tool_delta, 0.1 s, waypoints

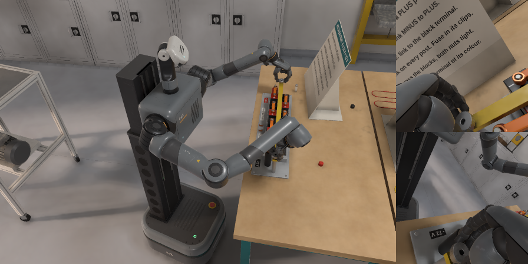R 265 1101 1002, 0 100 0, -41 -1 91, 30, tips 17 21 124, 25 68 125, 6 68 125, -13 40 66. L 393 1100 1564, 0 100 -1, -100 0 9, 25, tips 17 -25 123, 25 -66 124, 6 -66 125, -13 -40 66. Base. Camera 1229, -5 68 73, 100 7 0

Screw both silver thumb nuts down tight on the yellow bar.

R500500500500500501494t500504500i499495500m500500500r500500500 L500500500500500500483t502478493i499511497m500511496r500500497
